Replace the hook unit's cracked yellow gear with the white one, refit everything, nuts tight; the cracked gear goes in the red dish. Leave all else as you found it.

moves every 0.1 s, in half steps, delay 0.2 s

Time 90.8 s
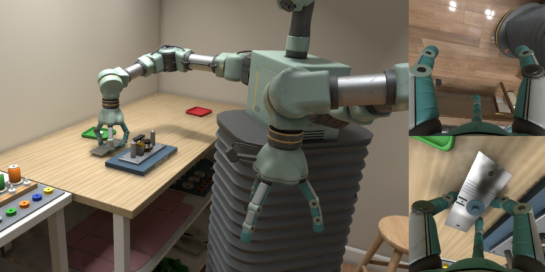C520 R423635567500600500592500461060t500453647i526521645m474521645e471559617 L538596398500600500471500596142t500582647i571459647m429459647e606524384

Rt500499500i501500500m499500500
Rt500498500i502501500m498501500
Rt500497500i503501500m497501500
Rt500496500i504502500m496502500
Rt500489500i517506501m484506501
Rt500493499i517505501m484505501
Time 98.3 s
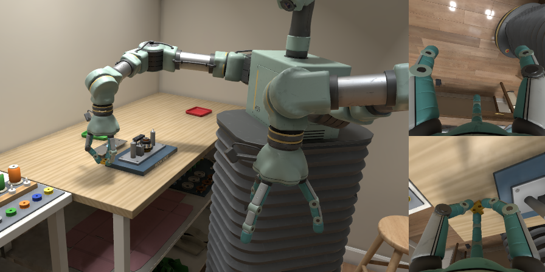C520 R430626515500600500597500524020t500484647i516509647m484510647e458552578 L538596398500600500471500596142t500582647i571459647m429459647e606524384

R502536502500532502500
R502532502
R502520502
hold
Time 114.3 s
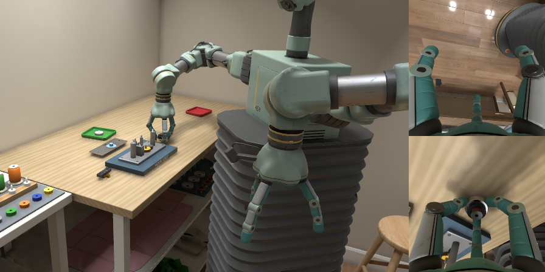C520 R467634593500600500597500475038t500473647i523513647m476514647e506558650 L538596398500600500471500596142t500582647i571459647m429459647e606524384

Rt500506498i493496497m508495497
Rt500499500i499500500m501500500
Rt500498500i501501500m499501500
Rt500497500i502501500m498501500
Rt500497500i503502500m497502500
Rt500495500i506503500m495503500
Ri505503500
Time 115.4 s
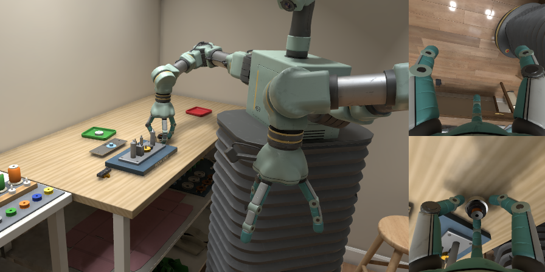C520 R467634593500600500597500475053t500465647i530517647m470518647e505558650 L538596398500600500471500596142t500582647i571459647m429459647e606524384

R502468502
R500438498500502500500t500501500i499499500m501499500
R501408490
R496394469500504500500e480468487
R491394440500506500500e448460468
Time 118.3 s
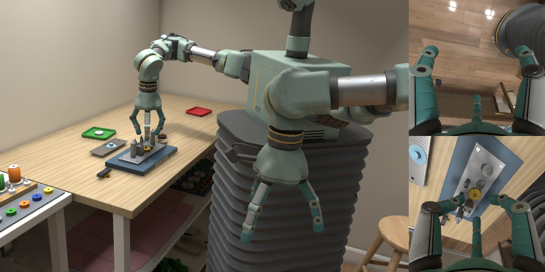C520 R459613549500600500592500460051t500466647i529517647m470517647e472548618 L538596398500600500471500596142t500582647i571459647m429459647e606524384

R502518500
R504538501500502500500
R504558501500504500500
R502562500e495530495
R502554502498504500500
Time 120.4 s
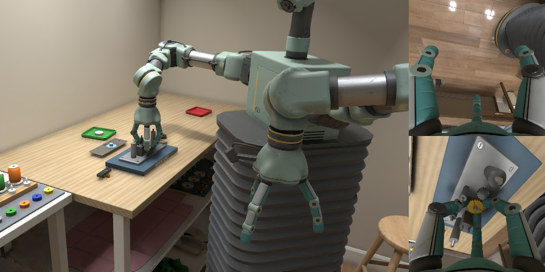C520 R458625549500600500592500460028t500475647i518510646m483511647e471555617 L538596398500600500471500596142t500582647i571459647m429459647e606524385

R502436502
R501428504
R504434511
R511450534
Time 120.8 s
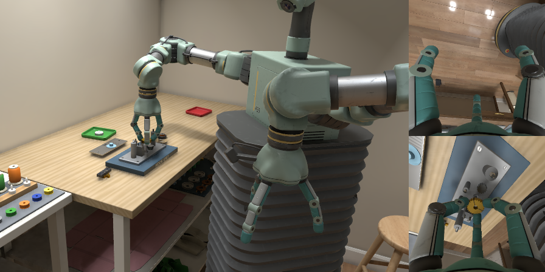C520 R458617549500600500592500460028t500475647i518511646m483511647e472551618 L538596398500600500471500596142t500582647i571459647m429459647e606524385

R522468568
R532480602
R538490625
R541492635
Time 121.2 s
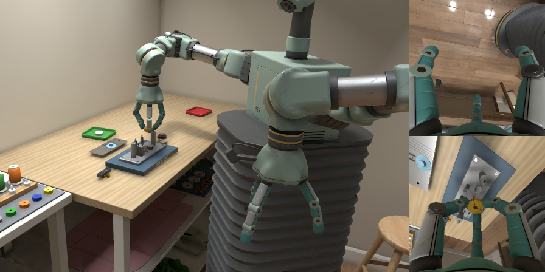C520 R460609556500600500592500460028t500475647i518511646m483511647e475546622 L538596398500600500471500596142t500582647i571459647m429459647e606524384

R543496638
R543496638
R545498638
R545500638
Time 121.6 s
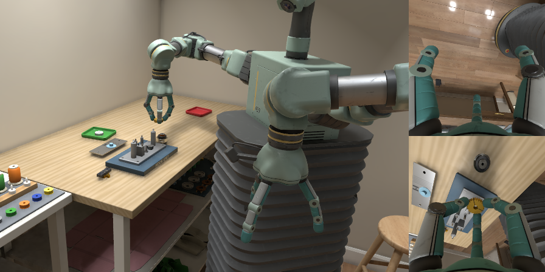C520 R467608578500600500592500460028t500475647i518511646m483511647e492549641 L538595398500600500471500596142t500582647i571459647m429459647e606524385

R545500638
R543500638
R543500638i494496498m506493497
R543502638
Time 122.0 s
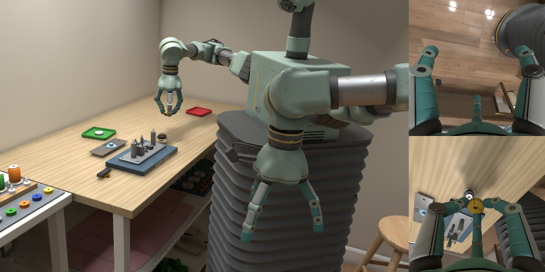C520 R473608601500600499592500460028t500475647i518511646m483511647e515556654 L538595398500600500471500596142t500582647i571459647m429459647e606524384

R543504638e615534517
R545504638e608526510
R543504636e596518504
R545506636
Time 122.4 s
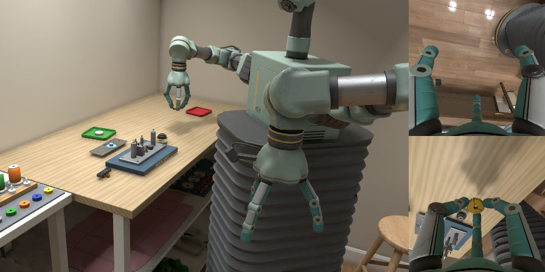C520 R480609624500600499591500460028t500475647i518511646m482511647e537564660 L538595398500600500471500596142t500582647i571459647m429459647e606524384

R543506638
R545508638
R543510638e555492496
R543514636e543492496
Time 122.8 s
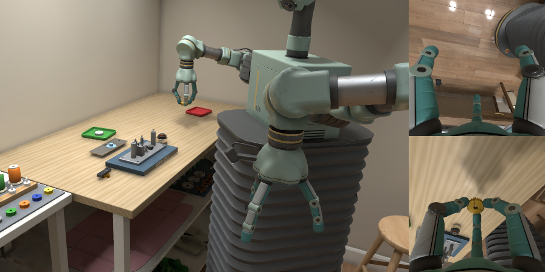C520 R487610647500600499592500460028t500475647i518511646m482511647e553566661 L538596398500600500471500596142t500582647i571459647m429459647e606524384

R543516636e531496496
R543520636e523494497
R543524634e514492498
R544534632
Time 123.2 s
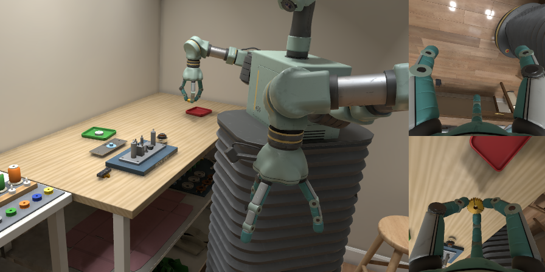C520 R494613670500600499592500460028t500475647i518511646m482511647e562564660 L538595398500600500471500596142t500582647i571459647m429459647e606524384

R542546625e485506504
R535556606e479518503
R524564572e484528500
R514554540e490524499
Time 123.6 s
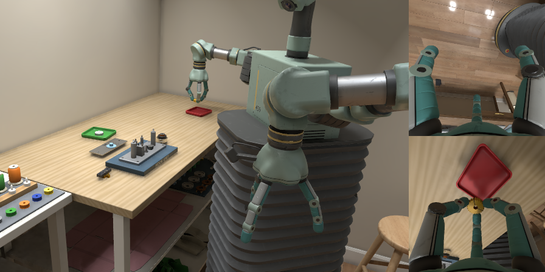C520 R500619692500600499592500460028t500475647i518511646m482511647e563563660 L538596398500600500471500596142t500582647i571459647m429459647e606524384

R506532515e494518499
R503512505i495495497m507494496
hold
hold
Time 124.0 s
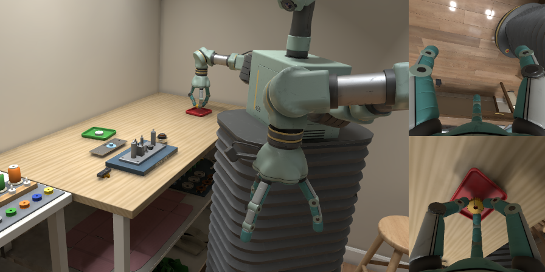C520 R503628700500600499592500460028t500475647i518511646m482511647e560567660 L538595398500600500471500596142t500582647i571459647m429459647e606524384

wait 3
R502496498
R503496496
hold
hold
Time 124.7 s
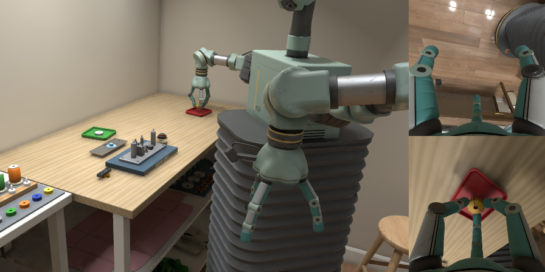C520 R503628700500600500592500460028t500475647i518511646m483511646e560568660 L538595398500600500471500596142t500582647i571459647m429459647e606524384

hold
R502512498
R502526498
R502536500
R502530500
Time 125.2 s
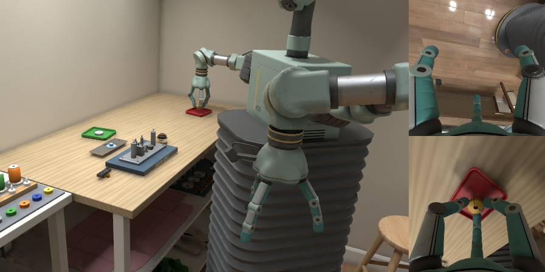C520 R503628699500600500592500460028t500475647i518511646m483511646e561568660 L538595398500600500471500596142t500582647i571459647m429459647e606524384

R502520500500498500500
hold
hold
R500496498500500500500
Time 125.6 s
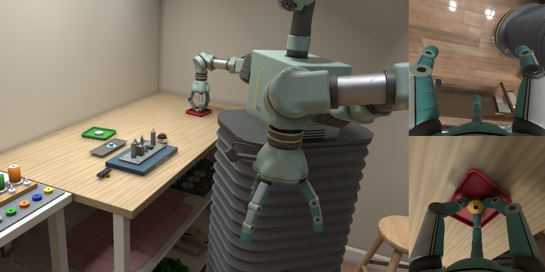C520 R503634700500600500592500460028t500475647i518511646m483511646e560570659 L538595398500600500471500596142t500582647i571459647m429459647e606524384

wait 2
Rt500504499i497497499m503497499
Rt500501500i499500500m501500500
Rt500499500i501501500m499501500
Rt500497500i503501500m498501500
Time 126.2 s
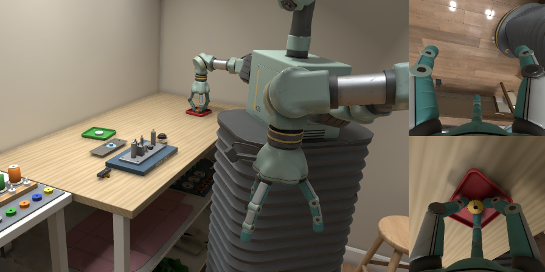C520 R503634699500600500592500460029t500474647i518511646m482511647e560570659 L538595398500600500471500596142t500582647i571459647m429459647e606524384

Rt500496499i504502499m497501499
Rt500495500i505503500m493503500
Rt500498499m494503500
Ri503502500
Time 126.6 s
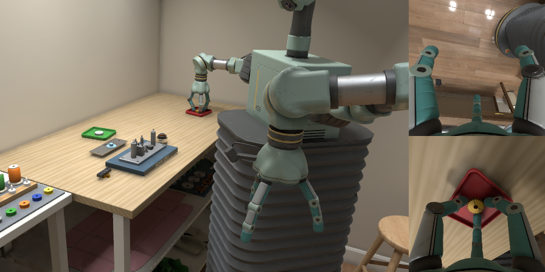C520 R503634699500600500592500460035t500471647i521512646m480512646e560570659 L538595398500600500471500596142t500582647i571459647m429459647e606524384

Rt500501499i502501500
Rt500501500
R502488500
R502470500
R495460493t500499500i502501500m498501500
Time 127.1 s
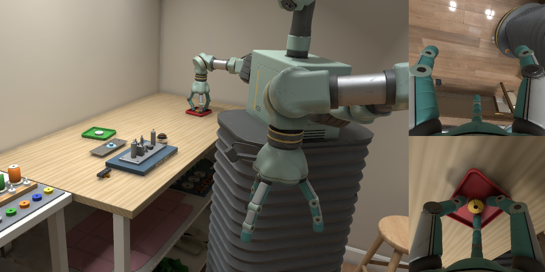C520 R503634699500600500592500460043t500470646i525515646m475515647e560570659 L538595398500600500471500596142t500582647i571459647m429459647e606524384

R484460482500498500500e498488502
R463470462e488494502
R438480438500496500500e473504502
R419486419
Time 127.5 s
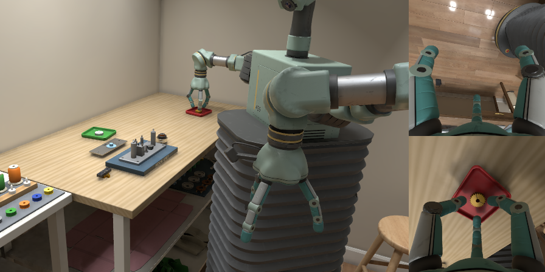C520 R501629698500600500592500461045t500469647i527516646m473516647e560568660 L538595398500600500471500596142t500582647i571459647m429459647e606524384

R406490408500496500500
R403492403
R401494401500496500500e429496502
R401494401e423498499
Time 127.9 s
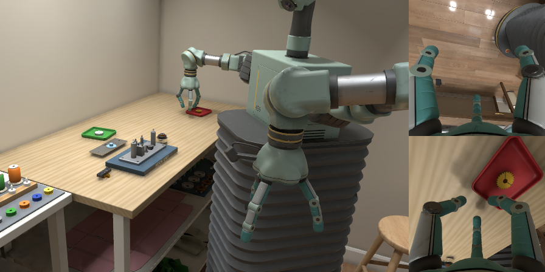C520 R488627685500600500593500463046t500469647i527516646m473516647e554568660 L538595398500600500471500596142t500582647i571459647m429459647e606524384

R401496401500496502500e418496496
R401496403e410486493
R401496403498496502500e409478489
R401496403498496500500
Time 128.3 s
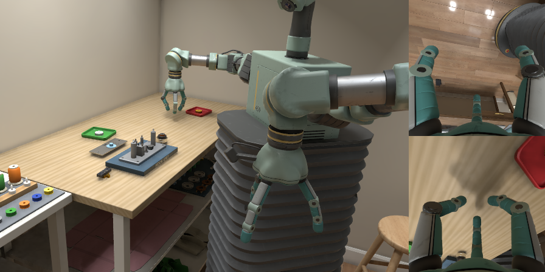C520 R471627668500600500593500464046t500469647i527516646m473516647e542567660 L538595398500600500471500596142t500582647i571459647m429459647e606524384

R403496403500496500500
R403496403500496500500
R403496401500496502500
R401498401500496502500
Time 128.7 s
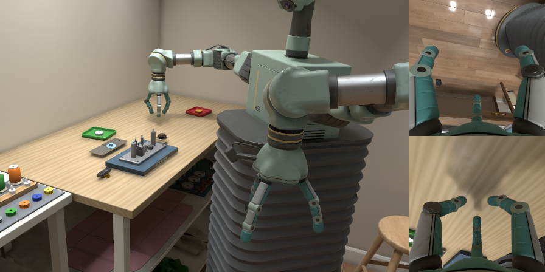C520 R454627652501600500594499466046t500469647i527516646m473516647e526562658 L538595398500600500471500596142t500582647i571459647m429459647e606524384

R401498401500496502500
R401498403
R401498403500496502500
R401500403
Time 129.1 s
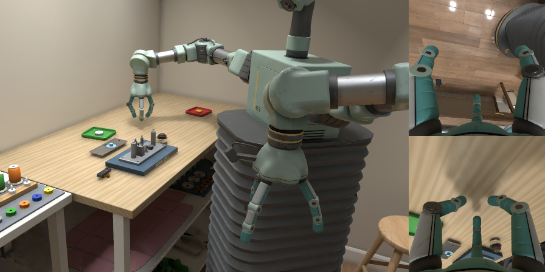C520 R437627635501600500595499469046t500469647i527516646m473516647e507555651 L538595398500600500471500596142t500582647i571459647m429459647e606524384

R403500401500496502500e390486409
R403502401500496500500e397492400
R403502403e401498391
R410506412500496502500
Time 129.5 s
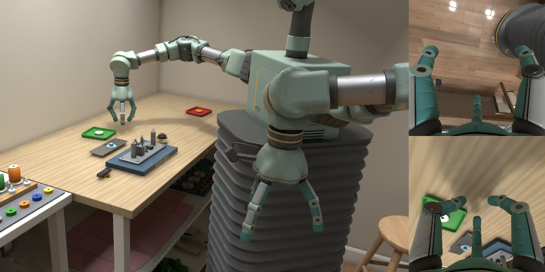C520 R420627619500600500596500471046t500469647i527516646m473516647e489551638 L538596398500600500471500596142t500582647i571459647m429459647e606524384

R424510424500496502500
R449510448
R474506472
hold
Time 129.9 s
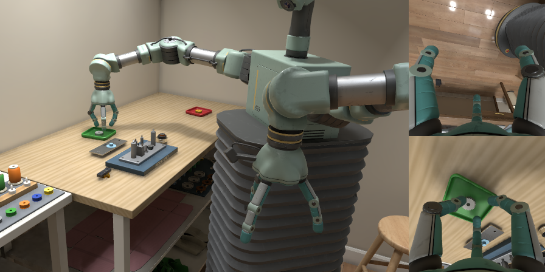C520 R405629604501600500596499473046t500469647i527516646m473516647e473552620 L538596398500600500471500596142t500582647i571459647m429459647e606524384

hold
hold
hold
R500502502
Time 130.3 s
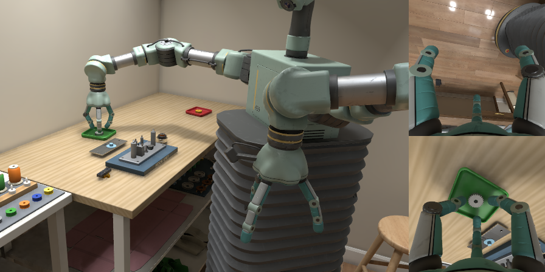C520 R403629602500600500596500473046t500469647i527516646m473516647e470553615 L538595398500600500471500596142t500582647i571459647m429459647e606524384

R497506504
R498514502500502500500
R500518502
R502522500
R504520501500502500500t500504500i497498500m504497500
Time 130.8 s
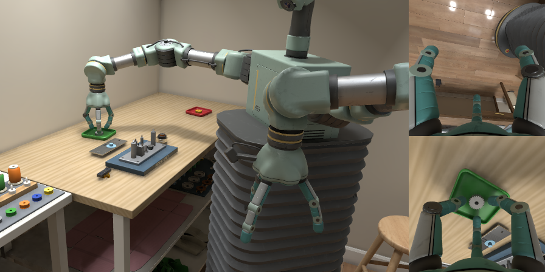C520 R402631602500600500596500473046t500469647i527516646m473516647e470554615 L538596398500600500471500596142t500582647i571459647m429459647e606524384

R502512500500500500500t500512500i490494500m511493500
R502504500500498500500t500512500
R502500500500496500500t500512500i490494500m511494500
Rt500505500i497498500m504498499
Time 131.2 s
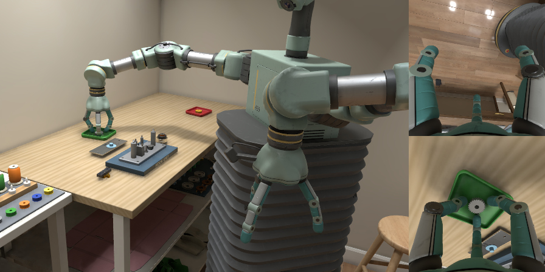C520 R402634602500600500596500472039t500473647i524514646m476514647e469556614 L538596398500600500471500596142t500582647i571459647m429459647e606524384

Rt500504497i495497497m506497496
Rt500505496i493495495m508495495
hold
Ri493496497
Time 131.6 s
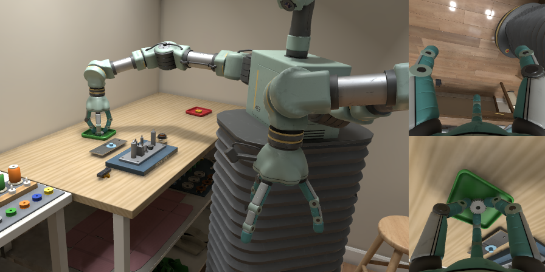C520 R402634602500600500596500473028t500479648i520512647m481511648e469556614 L538596398500600500471500596142t500582647i571459647m429459647e606524384

Rm507496497
hold
R504498503
hold
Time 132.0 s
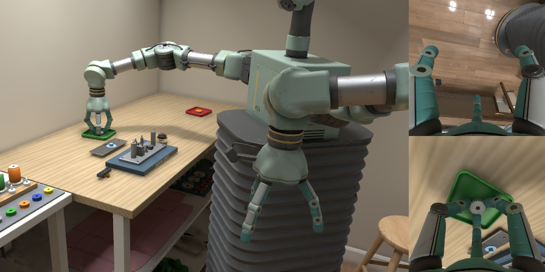C520 R402635602500600500596500473028t500479646i520511646m481511647e469556614 L538596398500600500471500596142t500582647i571459647m429459647e606524384

hold
hold
hold
R502478500
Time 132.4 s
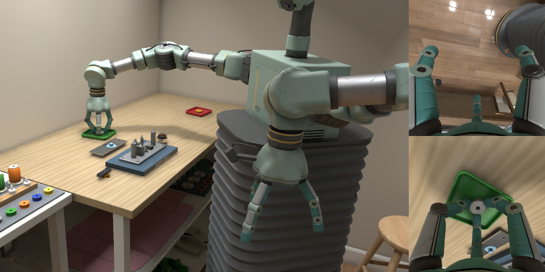C520 R402635602500600500596500473028t500479646i520512646m481511647e469556614 L538596398500600500471500596142t500582647i571459647m429459647e606524384

R504458499
R516434486
R535424469
R558426446
R575436430
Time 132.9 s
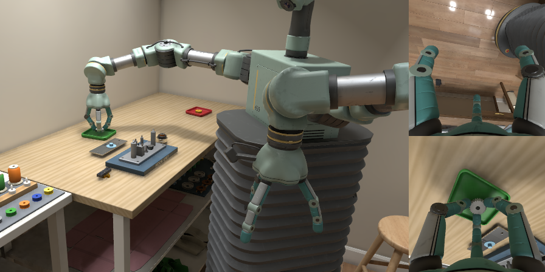C520 R403630602500600500596500473028t500479646i520512646m481511647e470553615 L538596398500600500471500596142t500582647i571459647m429459647e606524384

R586452420
R591464414
R594472413
R594478411498500500500
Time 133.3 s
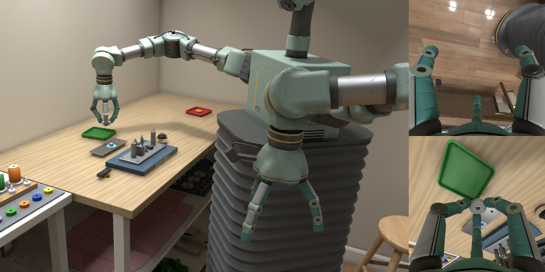C520 R413619592500600500596500473028t500479646i520512646m481511647e476545622 L538595398500600500471500596142t500582647i571459647m429459647e606524384

R594482409e504484501
R594486409
R594488411
R594490411
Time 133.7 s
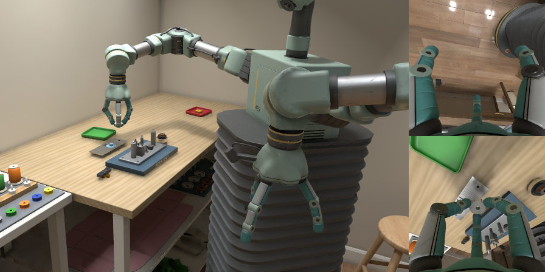C520 R429615577500600500596500473028t500479646i520512646m481511647e478543626 L538596398500600500471500596142t500582647i571459647m429459647e606524384

R594492411
R591494414
R580496425
R565498441
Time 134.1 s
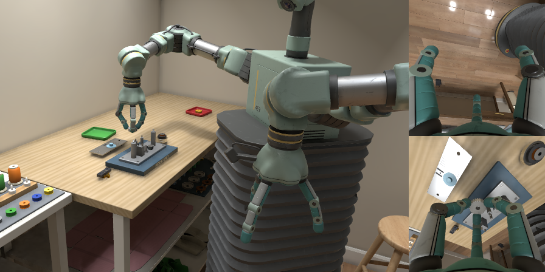C520 R445614561500600500596501473028t500479646i520512646m481511647e477541623 L538596398500600500471500596142t500582647i571459647m429459647e606524384

R541498466
R520498485
hold
hold
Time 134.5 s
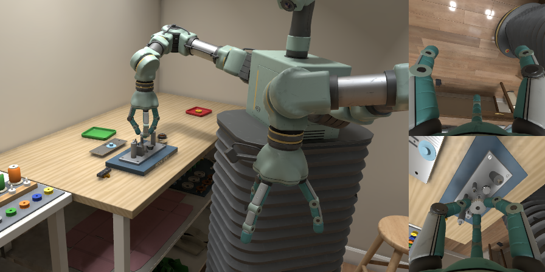C520 R456613550500600500596500473028t500479646i520512646m481511647e473540617 L538596398500600500471500596142t500582647i571459647m429459647e606524384

hold
Ri492497497
hold
Ri493498498m506497498
R502500500t500504499i494498498
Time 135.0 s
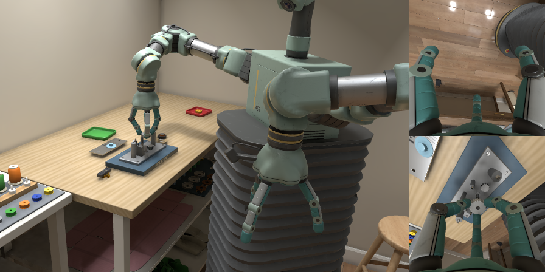C520 R457613550500600500596500473028t500479646i520512646m481511647e473540617 L538596398500600500471500596142t500582647i571459647m429459647e606524384

R502510500m506497498
R502524500t500503499i495497498
R502534500m506497498e493514493
R502536500
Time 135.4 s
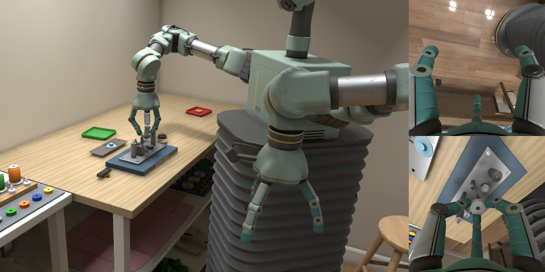C520 R457614550500600500596500473028t500479646i520513646m481511647e473541617 L538596398500600500471500596142t500582647i571459647m429459647e606524384

R502532500
R504526503
R504518503500506500500
R508514501500516500500m505497498
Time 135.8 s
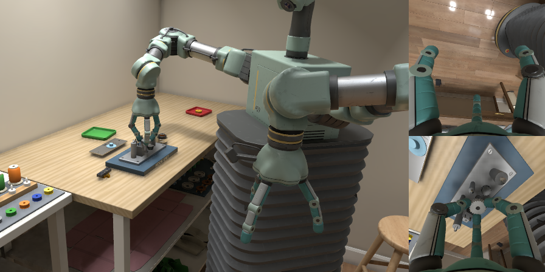C520 R457620549500600500596500474028t500479647i520512646m481511647e472543616 L538596398500600500471500596142t500582647i571459647m429459647e606524384

R510512497500528500500
R513512496500534500500
R512512498500530500500i495499498
R510512497i496500499m503497498
